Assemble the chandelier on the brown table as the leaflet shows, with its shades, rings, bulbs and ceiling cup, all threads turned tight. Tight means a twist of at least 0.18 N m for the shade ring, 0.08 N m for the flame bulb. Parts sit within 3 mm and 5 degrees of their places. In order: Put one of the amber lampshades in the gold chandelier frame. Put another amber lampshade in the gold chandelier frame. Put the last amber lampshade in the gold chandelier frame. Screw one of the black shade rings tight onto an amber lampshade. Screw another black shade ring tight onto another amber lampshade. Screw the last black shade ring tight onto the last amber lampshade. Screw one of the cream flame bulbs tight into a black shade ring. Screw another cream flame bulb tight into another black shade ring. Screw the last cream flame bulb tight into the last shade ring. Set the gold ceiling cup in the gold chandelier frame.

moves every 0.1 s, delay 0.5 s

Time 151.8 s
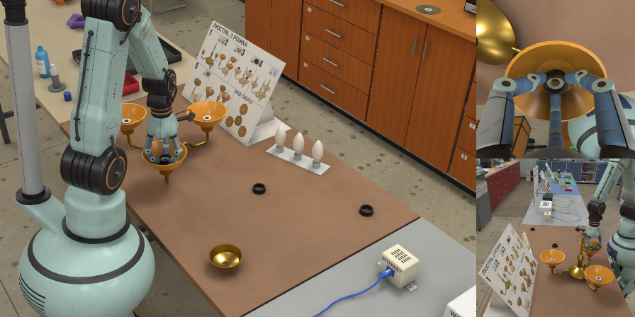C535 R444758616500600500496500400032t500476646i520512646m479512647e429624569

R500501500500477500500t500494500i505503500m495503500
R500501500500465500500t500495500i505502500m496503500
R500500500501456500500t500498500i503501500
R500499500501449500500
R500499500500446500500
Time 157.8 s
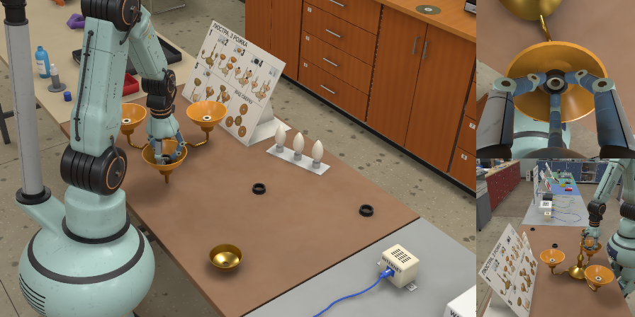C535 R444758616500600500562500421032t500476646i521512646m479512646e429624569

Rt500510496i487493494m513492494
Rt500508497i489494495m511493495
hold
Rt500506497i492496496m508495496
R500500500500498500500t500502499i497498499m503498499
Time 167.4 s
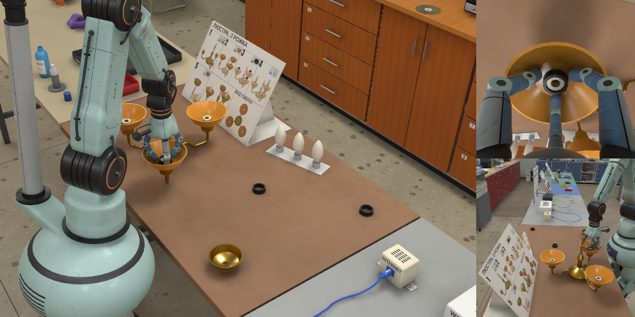C535 R444759617500600500455500590046t500469647i527515646m473516647e429624569

R500500500500464500500
R500500500500480500500
hold
hold
hold
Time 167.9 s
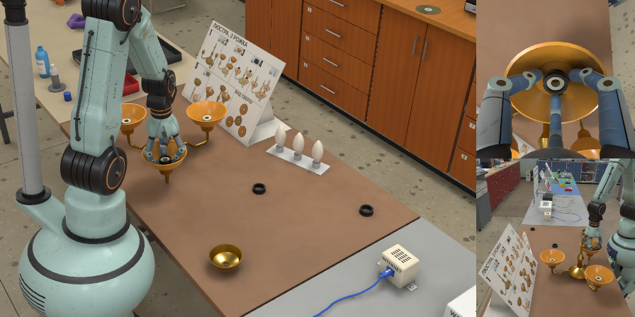C535 R444758617500600500401500514046t500469647i527515646m473516647e429624569

R500500500500503500500t500513500i490495500m510494500
R500500500500505500500
R500500500500506500500t500506499i493496500m507496500
R500500500500509500500t500504497i496498497m504497497
R499500500500519500500t500509494i489494493m511493493
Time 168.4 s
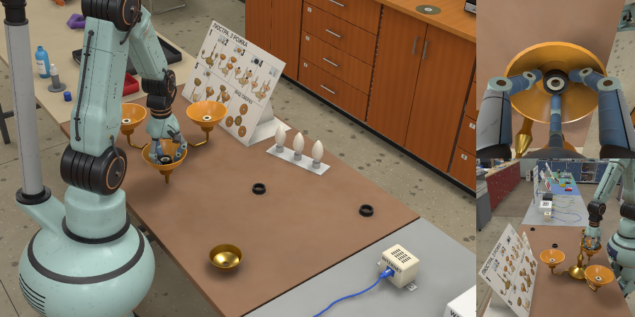C535 R444758617500600500400500497046t500469647i527515646m473516647e429624569

R500500500500530500500t500515493i483490490m517489490
R500500500500541500500i484491492m516490492
R500499500500550500500m515490492
R500499500500555500500
R500499500500555500500t500513494
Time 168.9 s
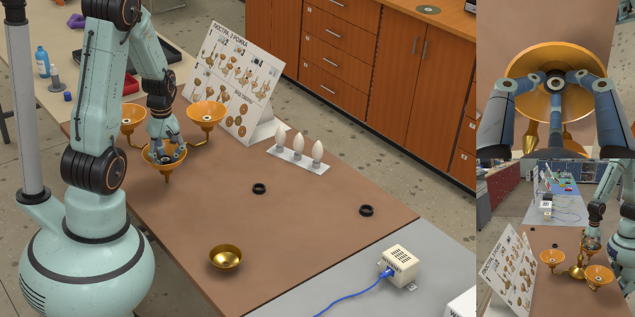C535 R444759617500600500402500521033t500476646i522512646m479512646e429624569

R500499500500555500500
R500499500500555500500
R500499500500555500500
R500499500500555500500
R500499500500556500500
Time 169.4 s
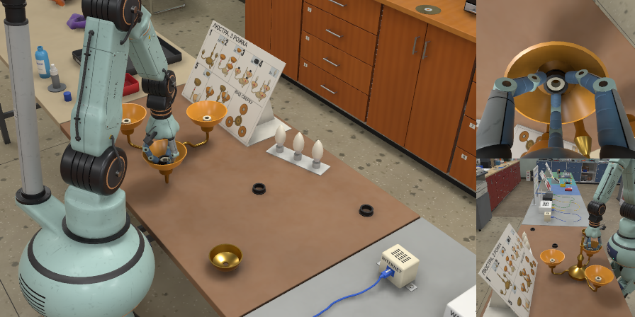C535 R444759617500600500452500588032t500476646i521512646m480512646e429624570

R500499500500556500500
R500499500500554500500
R500499500500555500500
R500499500500555500500
R500499500500556500500
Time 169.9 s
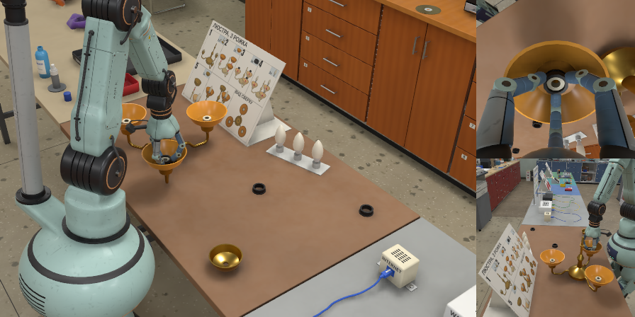C535 R444759616500600500552500585032t500476646i522512646m480512646e429624570

R500499500500555500500t500513495m514489492
R500499500500555500500
R500499500500556500500
R500499500500554500500
R500499500499548500500
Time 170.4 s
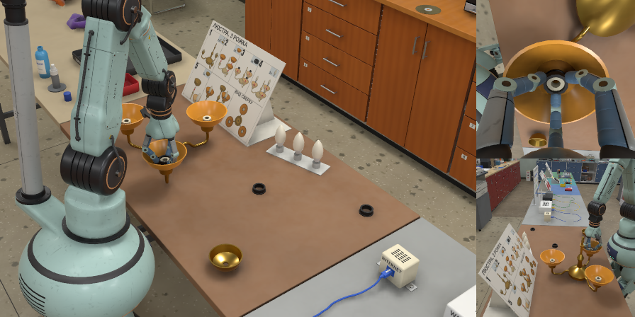C535 R444759616500600500600500499032t500476646i521512646m480512646e429624570

R500499500499542500500
R500499501500535500500
R500499500500531500500i482494492m513487492
R501499500500526500500
R501499500500521499500i480497493m509484493
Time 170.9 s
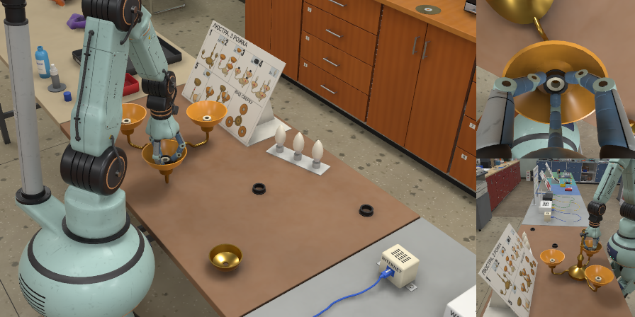C535 R444759616500600500547500412032t500476646i522511646m480513646e429624570

R501499500500513499500i479499492m508482493
hold
Ri481502493m510479491
Ri481503493m509478491
hold
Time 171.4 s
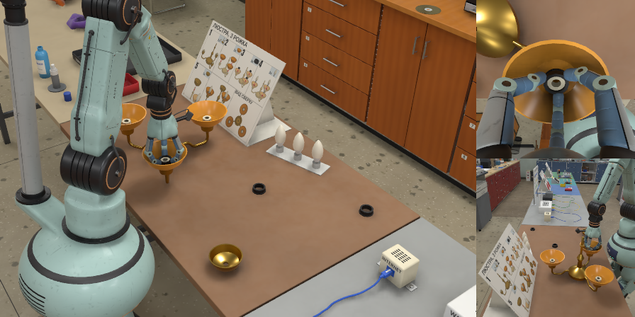C535 R444759617500600500503500400033t500476646i524507646m483516646e429624570

Ri481503493m509477491
hold
Ri481504494
Rt500509496i489500496m509486494
Rt500502499i498501499m502496499
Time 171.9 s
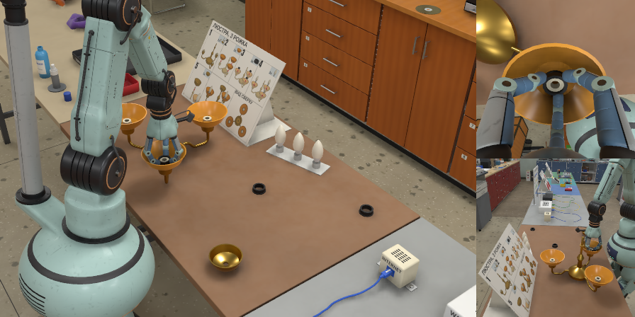C535 R444759616500600500499500400032t500476646i521508645m480516646e429624570

Rt500498500i502501500m499501500
Rt500496500i503502500m497501500
Rt500493500i506504500m495501500
Ri506505501m493500500
Ri504505501m495499500
Ri503505501m498498500
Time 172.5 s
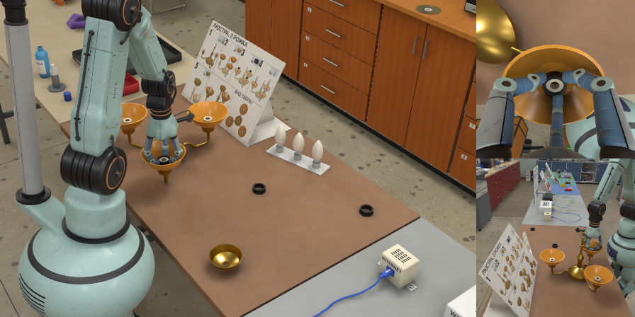C535 R444759616500600500499500400034t500475646i521508645m479517646e429624570

Ri503506501
Ri504506501
hold
Ri505505502
Ri505505502
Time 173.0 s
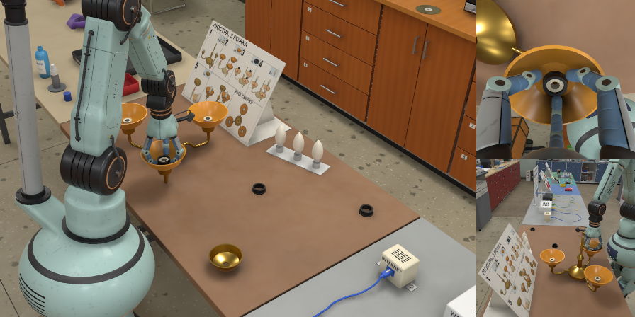C535 R444759617500600500498500400047t500468646i525514646m472517647e429624570

hold
Ri504504501
hold
hold
hold
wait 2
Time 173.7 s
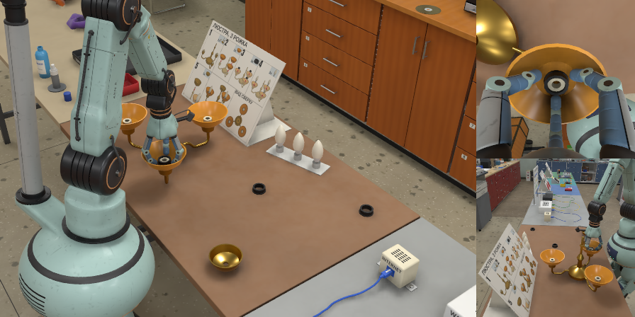C535 R444759617501600500498500400049t500468646i528517647m472517647e429624570

Ri502502500
hold
hold
Ri501502499
hold
Ri501501500m499500500
hold
hold
hold
hold
Ri500500501
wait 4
Rm499500501
Ri500500499
hold
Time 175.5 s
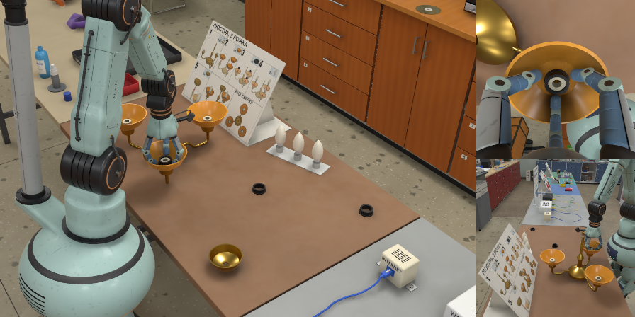C535 R444759616500600500498500400049t500468646i528517647m472516646e429624570

Ri500499499
R500499500500498500500t500496500i504502500m495503500
R500493500500493500500
R500484500500486500500m494504499
R502472500500476501500m497502499
R508466500500468501500m500500499
R525471498500464500500m502499500
R541482497500464500500
R550494497500463500500
R552503496500463500500
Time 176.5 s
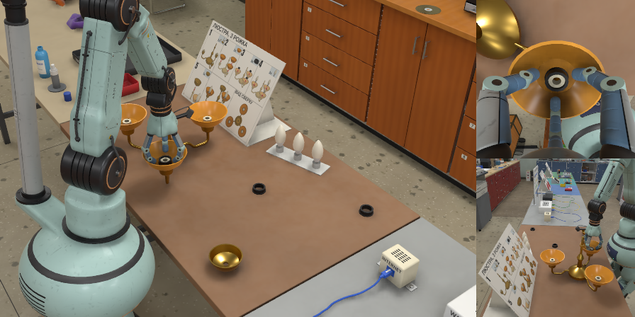C535 R444752617500600500519500402058t500464646i531518646m466519646e426622564

R552508496500463499500
R552512496500463499500
R552514496500463499500
R551516496500464499500
R550519496500464499500
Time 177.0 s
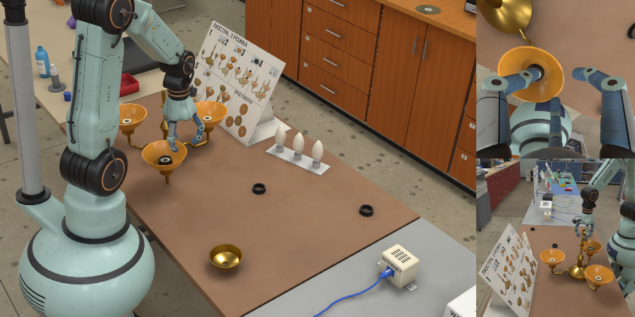C535 R462743615499600500573501431057t500464646i532518646m468518646e429622562

R549522496500463499500
R547527497500463499500
R541531497500464499500
R531534498501464498500
R521533499501465498500
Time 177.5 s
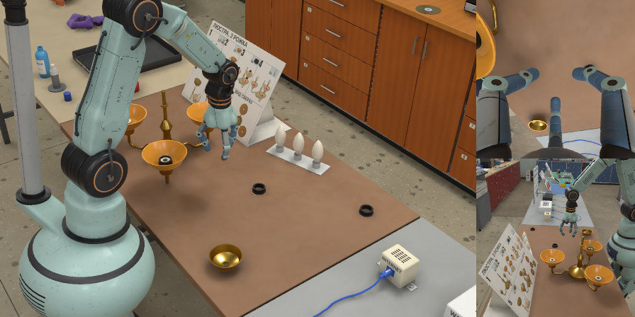C535 R490750613499600500600501493057t500464646i532518646m468518646e446629570

R511525499500473499500
R504517499500483499500
R501509500500492499500
hold
hold
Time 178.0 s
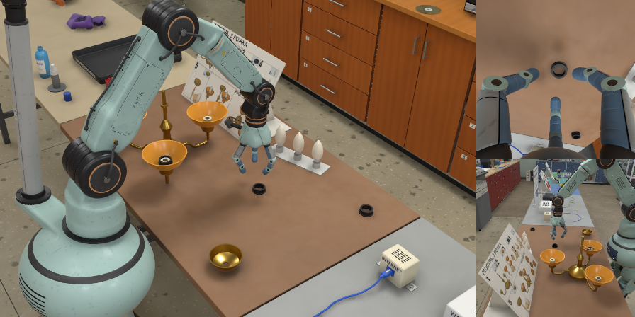C535 R512766611499600500582500558057t500464646i532518646m468518646e463641577

R499500500500500500500i499500500m501500500
R499505500500499500500t500501500i498499500m503499500
R500510501500498500500t500506499i492495498m508495498
R500515501500498500500t500502500i498498500m502499500
R500518500500498500500t500507499i492495498m508495498
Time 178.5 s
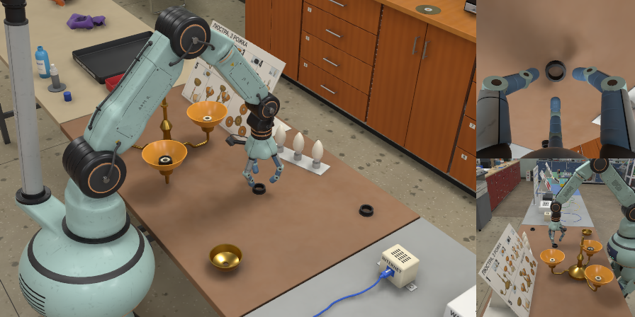C535 R514772611500600500567500574057t500464646i532518646m468518646e466644579

R500515500500498500500t500499501i502501501m498501501
R500510500500498500500
R499505500
Rt500499500
hold
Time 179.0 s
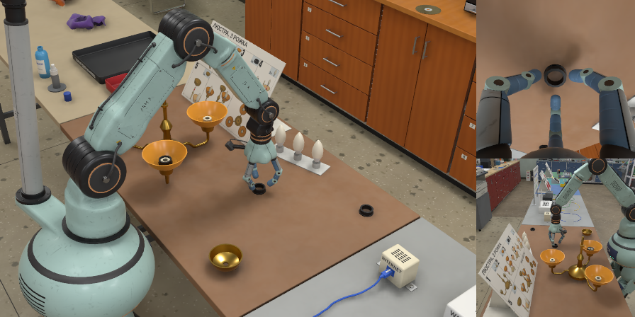C535 R514778611500600500564500576046t500468646i527515646m474515646e468647581

hold
Rt500512500i490494500m510494500
hold
Rt500512500i489494500m511494500
Rt500502498i497498498m504498498
Rt500507496i490494495m510494495
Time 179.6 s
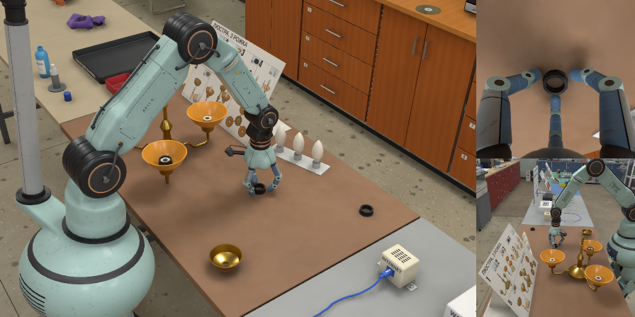C535 R513781611500600500563500578049t500467647i528516646m472516646e469649581

Rt500513494i484491491m517490491
Rt500514494i483491491m517490491
hold
Ri484491492
hold
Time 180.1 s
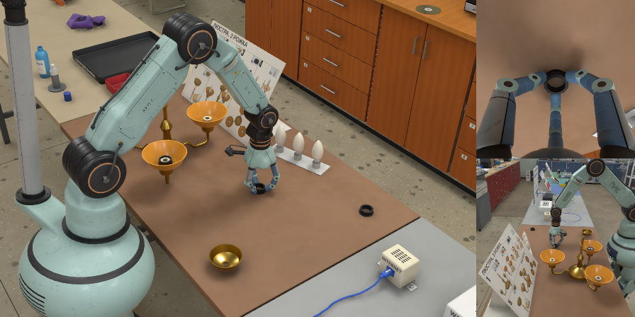C535 R513781611500600500563500578033t500476646i522512647m478512647e469649581

hold
R500492500
R499482500500498500500
R496470500500492500500
R491462501500484500500
R481458503500475500500
R471457505500467500500
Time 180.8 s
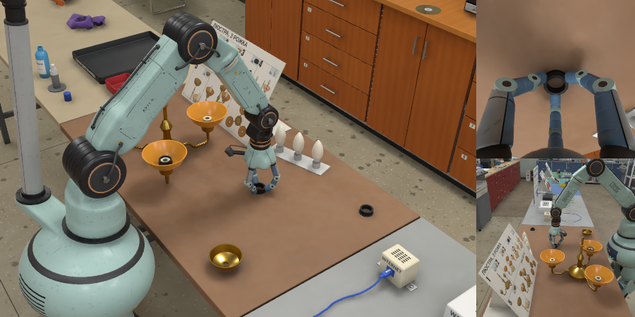C535 R513781611500600500563500578032t500476646i521512646m479512646e469648581

R462463506500464501500
R455470506500462501500
R451477507500461501500
R448482508499461501500
R446486508499461500500
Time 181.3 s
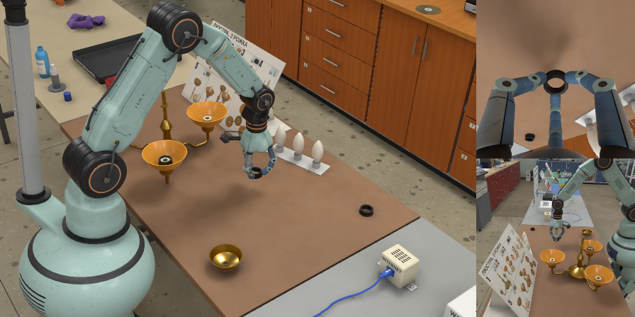C535 R507762612501600500537499593032t500476646i521512646m479512646e455635575

R446489508500461501500
R446490508500461501500
R446490508500461501500
R446491509500461501500
R446491511500461501500
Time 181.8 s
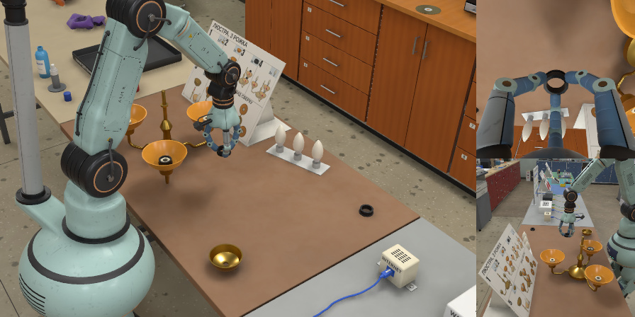C535 R482748616501600500466500594032t500477646i521512646m479512646e437625567

R447490515500461502500
R449490519500461502500
R451490525500461501500
R455490529500462501500
R459490537500461502500
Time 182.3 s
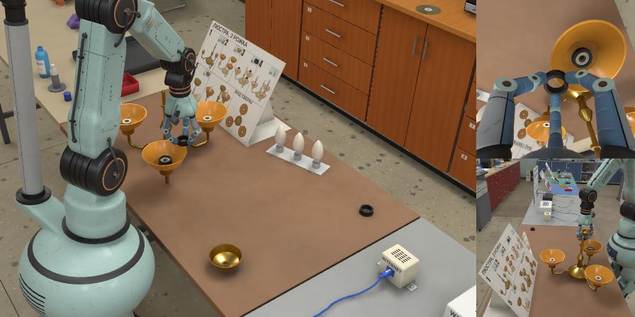C535 R452742620501600500412501547032t500477646i521512646m479512646e425621560

R465490543500461502500
R471492548500461501500
R477493551500461501500
R479497554500460501500
R482502552501461501500
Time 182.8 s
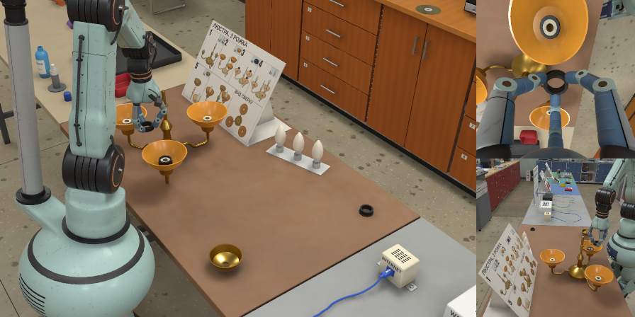C535 R426736633501600500403501476032t500477646i521512646m479512646e422621564

R485512543501464501500
R489521532501468501500
R494522518501476501500
R498517506501485500500
R500510501501493500500
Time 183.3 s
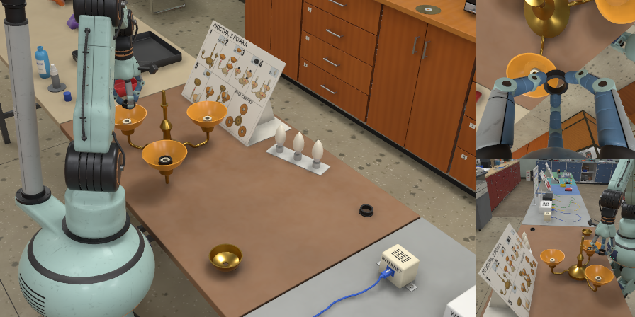C535 R411733662501600499451499413032t500477646i521512646m479512646e418629585

hold
R501500500501500500500
hold
R500501499
R500505499
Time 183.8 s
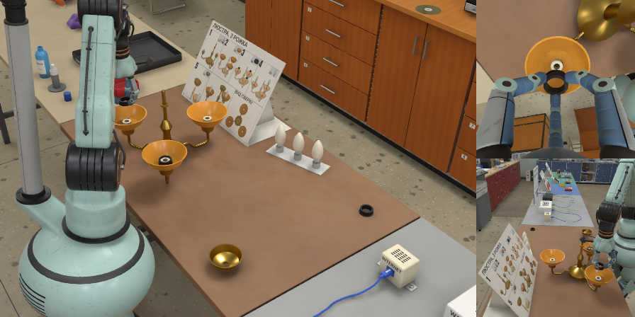C535 R407741671500600499488499401032t500477646i521512646m479512646e417636596

R499510499
R499515499
R499519499
R499522498
R499521498
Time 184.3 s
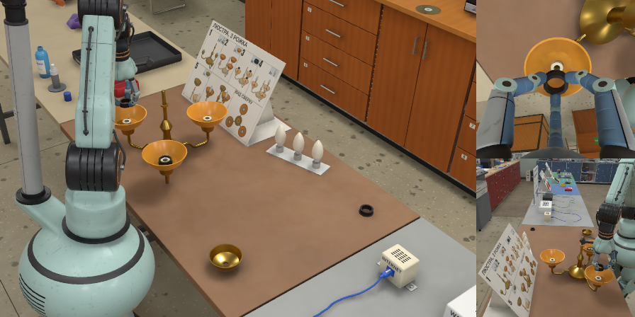C535 R408742671500600500488500401032t500477646i521512646m479512646e417636596

R500516499
R500511500
R500507500
R500506500
R500504500
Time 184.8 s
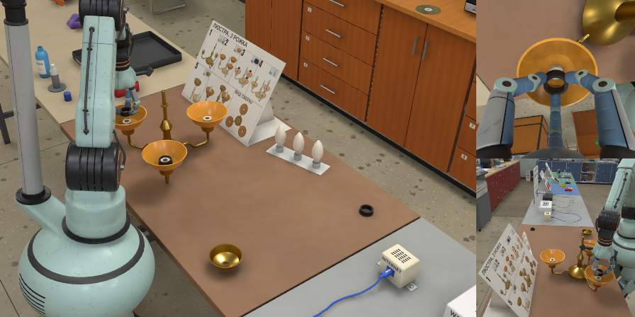C535 R407752670500600500488500401032t500477646i521512646m479512646e417639600

R500503500500501500500
R500502500500507500500
R500501500500515500500
R500501500500525500500
R500501500500535500500
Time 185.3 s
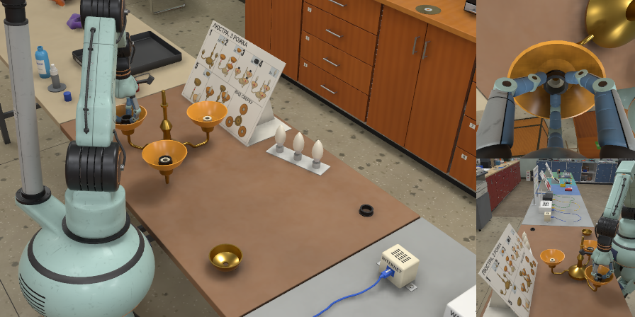C535 R407757670500600500488500401032t500477646i521512646m479512646e417640602

R500501500500544500500
R500501500500549500500
R500500500499551500500
R500501500499551500500
R500501500500551500500
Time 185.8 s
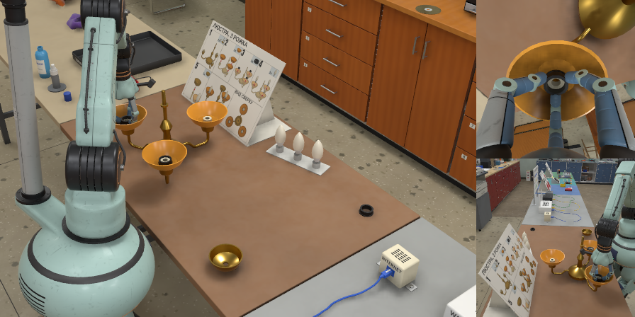C535 R407758670500600500460500408032t500477646i521512646m479512646e417640602

R500500500500551500500t500512495m516489491
R500501500500552500500
R500501500500552500500
R500500500499552500500
R500500500499552500500
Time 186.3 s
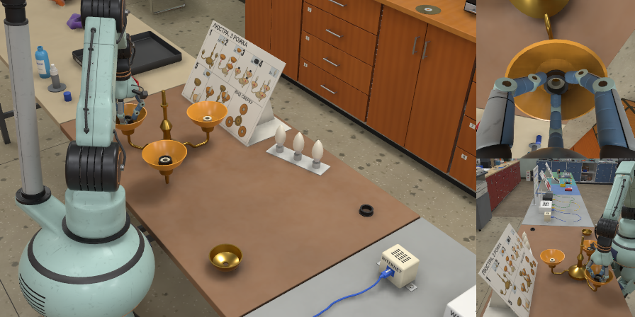C535 R407758670500600500401500487032t500477646i522512646m479512646e417640602

R500501500500552500500
R500501500500552500500
R500500500500551500500
R500500500500552500500
R500501500500552500500
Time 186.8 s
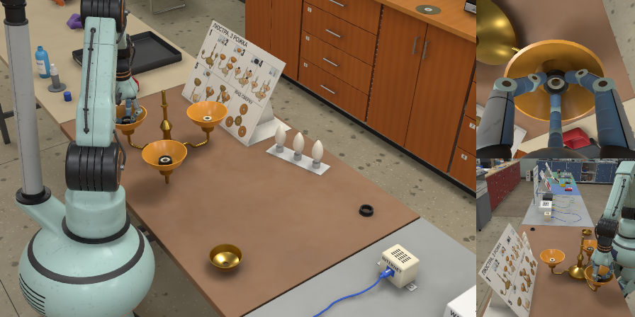C535 R407758670500600500434500575032t500476646i522511646m479512646e417641602

R500501501500551500500
R500500501500552500500
R500500500500552500500i484493493m515489492
R500501500500552500500
R500501500500552500500
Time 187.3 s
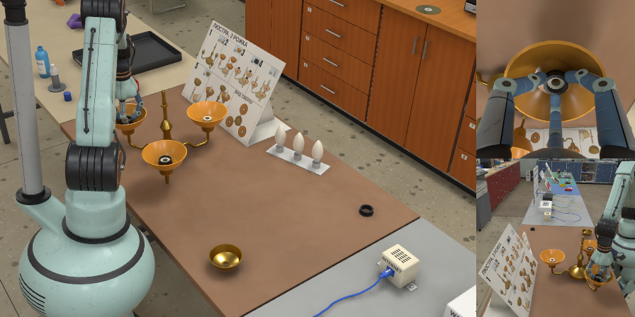C535 R407758670500600500516500599032t500476646i522511646m479512646e417640602

R501500500500552500500
R501500500500552499500
R500501500499551499500
R500501500500551500500
R501500500500553500500
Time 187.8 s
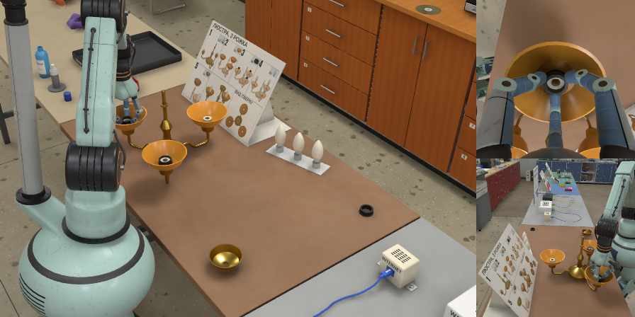C535 R407758670500600500594500533032t500476646i521512646m479511646e417640602

R500500500500550500500
R500501500500545500500
R500500500500535500500
R500500500499520500500
hold
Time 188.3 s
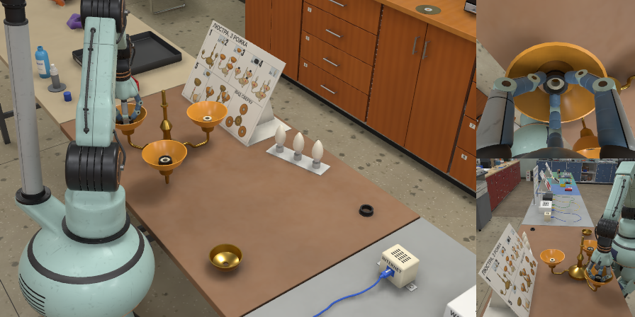C535 R407758670500600500580500440032t500476646i521511646m479511646e417640602

hold
hold
R501500500500498500500t500507497i492496497m509495496
R501500500500495500500t500501500i499500500m501500500
R500500500500492500500t500498500i502501500m499501500
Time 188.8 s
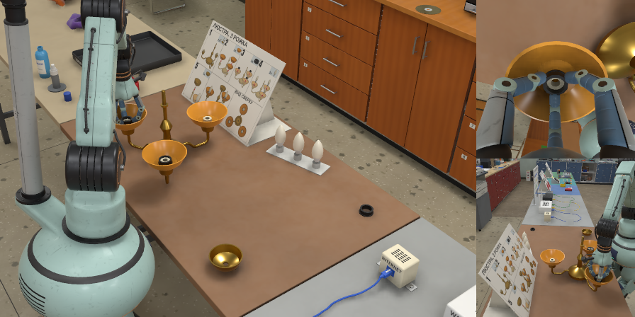C535 R407758670500600500539500408032t500476646i521512646m479511646e417641602

R500501500500489500500t500496500i504502500m497502500
R500501500500478500500t500496500i504501500
R500500500500465500500
R500499500500455500500t500498500i502501500m499502500
R500500500500448500500m499502500
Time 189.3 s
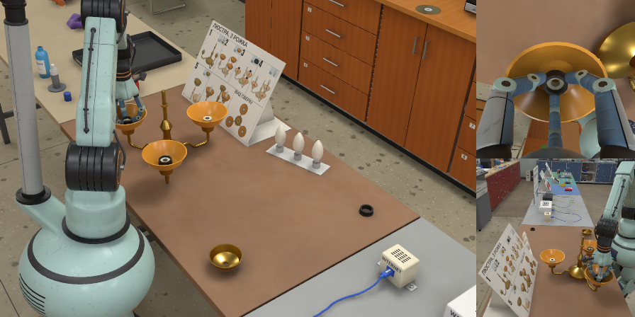C535 R407758670500600500544500410034t500475646i521513646m477511646e417640602

R500500500500447500500t500499500
R500500500500446500500i501501500m499501500
R500500500500445501500
R500500500500445501500
R500499500500446500500m500501500
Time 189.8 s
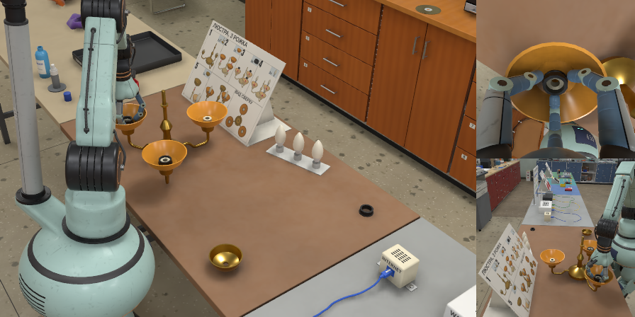C535 R407758670500600500587500451043t500470646i526514646m474514646e417641602

R500499500500446500500
R500500500500446501500
R500500500500445501500
R500500500500446500500
R500500500500446500500
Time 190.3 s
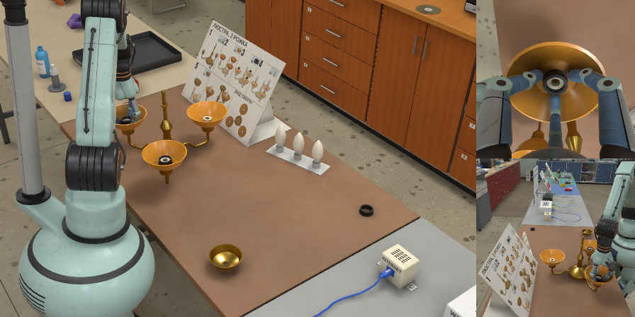C535 R407758670500600500582500558045t500470646i527515646m473515646e417641602

R500500500500445500500
R500500500500445500500
R500500500500445501500
R500500500500446501500
R500500500501446500500
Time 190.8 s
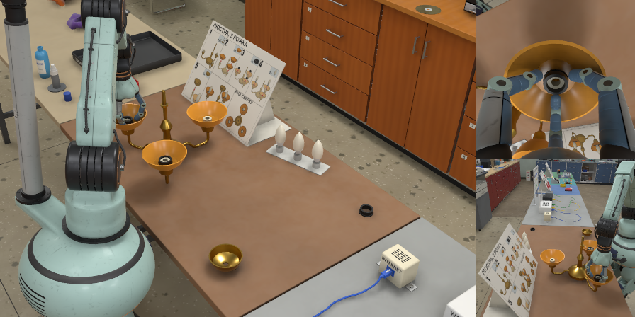C535 R407758670500600500504500600045t500470646i527515646m474516646e417640602

R500500500501446500500
R500499500500445500500
R500499500500447500500
R500500500500455500500
R500500500500466500500
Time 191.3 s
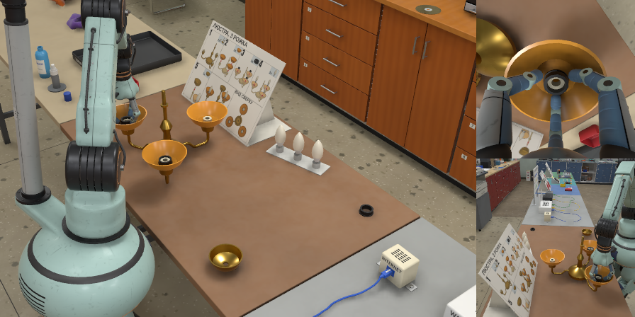C535 R407758670500600500416500555045t500470646i527515646m474516646e417640602

R500500500500481500500
R500500500500493500500
hold
hold
R500500500500503500500t500505500i496498500m504497500
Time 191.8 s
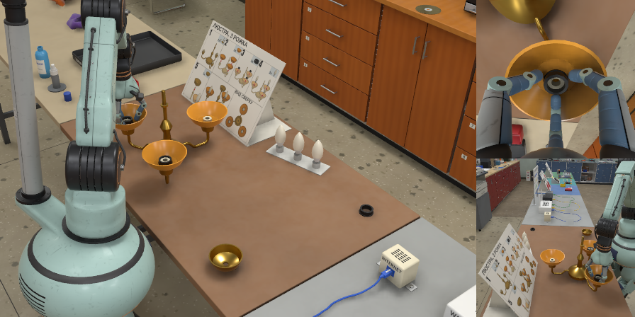C535 R407758670500600500406500465045t500470646i527515646m474516646e417640602

R500500500500505500500t500512500i490495500m510494500
R500500500500506500500i491495500
R500500500500509500500t500500499i499499500m501499500
R500501500500519500500t500504497i493496496m507495496
R500501500500529500500t500510495i487493493m513491492
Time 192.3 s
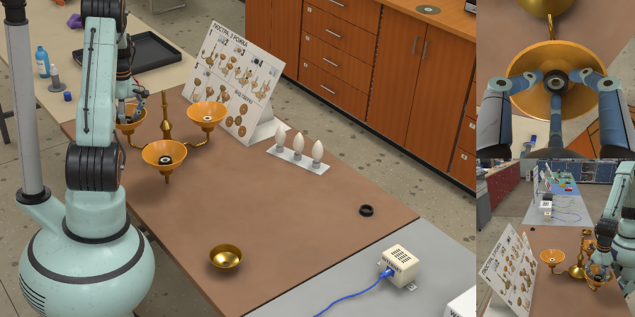C535 R407758670500600500411500455045t500470646i527515646m474516646e417640602

R500500500500539500500t500509496i489495494m511492494
R500500500500547500500i489495495m510493495
R500500500500550500500t500509496i488494494m511492494
R500499500500550500500t500511496i486493494m513491494
R500499500499550500500t500512495i484492493m515490492
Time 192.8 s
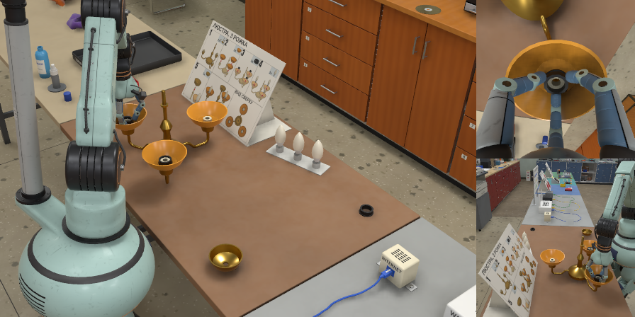C535 R407758670500600500403500477034t500476646i522512646m479513646e417640602

R500500500499550500500
R500500500500550500500i484493493
R500499500500551500500m514490493
R500499500500551500500
R500500500500550500500
